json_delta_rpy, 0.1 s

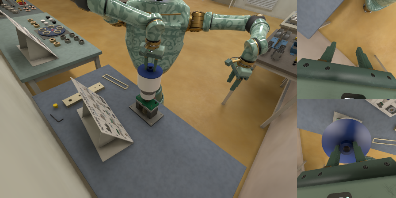R 378 -36 363, 0 0 -100, -26 -97 0, 35. L 430 396 326, 0 0 -100, -99 14 0, 56. Base. Camera 1004 -83 792, -69 6 -73, 1 100 7

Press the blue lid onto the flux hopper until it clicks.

{"right": {"position": {"x": -0.2, "y": 0.1, "z": -3.2}, "grip": 0.23}}
